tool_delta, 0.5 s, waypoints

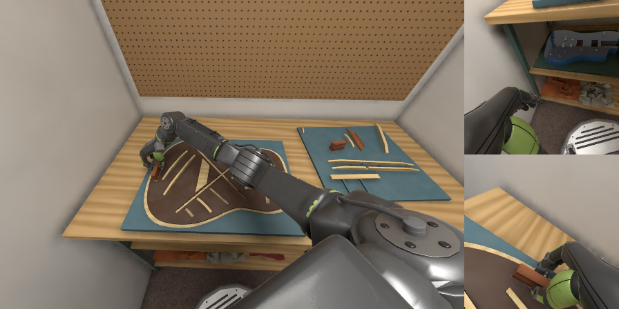R -293 521 436, 0 100 -10, -100 0 2, 12, tips 15 34 125, 23 61 126, 7 61 125, -10 42 57, -22 41 52. L -254 660 -76, 37 92 11, 59 -14 -80, 96, tips 15 12 123, 21 -106 124, 4 -106 125, -13 -107 122, -28 -104 102. Base. Head -29 46. Camera 1433, 0 72 70, 100 0 0

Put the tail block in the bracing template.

R499500504504501501488t500509497i499496499m500496499r500500500l501499501 L501500500t500500500 B500500500 E501500
